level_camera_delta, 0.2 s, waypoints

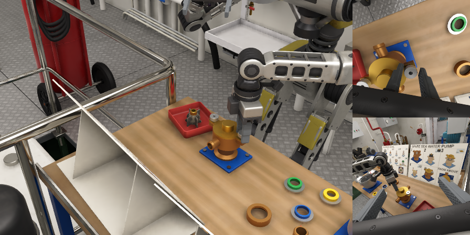R 82 438 1118, -18 29 -94, -98 1 20, 110. L 171 664 834, 0 100 0, 16 0 -99, 33. Base. Camera 777, 0 59 81, 100 1 0

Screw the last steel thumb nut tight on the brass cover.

R500500500 L500499500500496500507 B500500500
